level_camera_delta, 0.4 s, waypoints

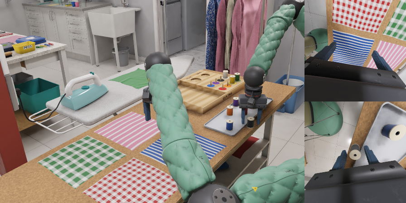R 397 677 1201, 0 100 1, -99 0 14, 54. L 1 524 954, 0 100 0, -75 0 66, 110. Base. Camera 706, -2 42 91, 100 5 0

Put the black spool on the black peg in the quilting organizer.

R500501500500500501494 L500500500
